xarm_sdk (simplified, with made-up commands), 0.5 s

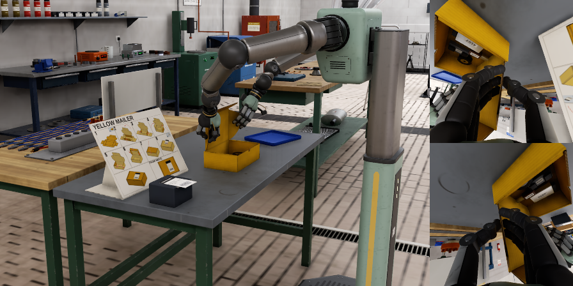R 592 -128 155, 32 52 -79, -77 64 10, 0, tips 0 -7 144, 23 5 146, 0 7 146, -23 8 146. L 582 171 153, 34 -49 -80, 77 64 -7, 0, tips 0 9 143, 23 -3 145, 0 -6 146, -23 -6 146. Base. Camera -502 2035 661, 48 -85 -24, -87 -49 0
right.set_servo_cartesian([592.2, -127.9, 154.6, 172.8, 37.0, -134.0])
right.set_gripper_position(0)
right.move_thumb(0.0, -7.1, 144.1)
right.move_index(23.0, 4.9, 145.9)
right.move_middle(0.0, 7.1, 146.3)
right.move_ring(-23.0, 8.3, 146.4)
left.set_servo_cartesian([581.8, 170.6, 153.2, -175.2, 36.6, 132.8])
left.set_gripper_position(0)
left.move_thumb(0.0, 8.8, 143.3)
left.move_index(23.0, -2.6, 145.4)
left.move_middle(0.0, -5.6, 145.6)
left.move_ring(-23.0, -6.0, 145.8)
base.move(0.0, 0.0, 0.0)

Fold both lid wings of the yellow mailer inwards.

right.set_servo_cartesian([579.7, -108.4, 154.0, 159.2, 38.9, -161.6])
right.move_thumb(0.0, 22.2, 124.9)
right.move_index(23.0, -11.5, 137.4)
right.move_middle(0.0, -9.8, 137.4)
right.move_ring(-23.0, -10.6, 137.5)
left.set_servo_cartesian([571.0, 153.6, 151.3, -164.0, 38.0, 158.3])
left.move_thumb(0.0, -19.5, 124.8)
left.move_index(23.0, 12.0, 137.6)
left.move_middle(0.0, 8.6, 138.6)
left.move_ring(-23.0, 10.1, 137.8)
base.move(-0.1, 0.1, 0.0)
